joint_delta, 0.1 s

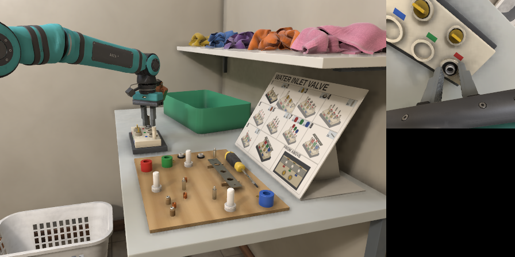R joints -25 24 78 0 78 -6, 812 354 68, 0 0 -100, -51 86 0, 26. Camera 323 -680 376, 54 80 -28, 83 -56 -1

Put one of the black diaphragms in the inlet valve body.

R500499500500501500500
